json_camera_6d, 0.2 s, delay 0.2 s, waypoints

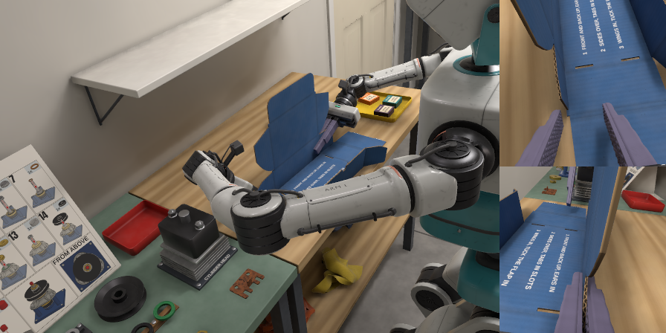R 202 -56 1332, -55 79 -28, -74 -29 61, 3. L 23 95 1148, 51 36 78, 73 30 -61, 52. Base. Camera 761, -15 -82 -56
{"right": {"position": [0.202, -0.056, 1.332], "rotation": [-0.398, -0.545, -0.738, -0.735, -0.292, 0.612], "gripper": 0.003}, "left": {"position": [0.023, 0.095, 1.148], "rotation": [0.454, -0.884, 0.109, 0.732, 0.301, -0.611], "gripper": 0.052}, "base": [0.000, 0.000, 0.000]}

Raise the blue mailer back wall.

{"right": {"position": [0.203, -0.053, 1.334], "rotation": [-0.394, -0.546, -0.739, -0.735, -0.296, 0.610], "gripper": 0.000}, "left": {"position": [0.008, 0.086, 1.167], "rotation": [0.437, -0.894, 0.095, 0.730, 0.291, -0.618], "gripper": 0.049}, "base": [0.000, 0.000, 0.000]}
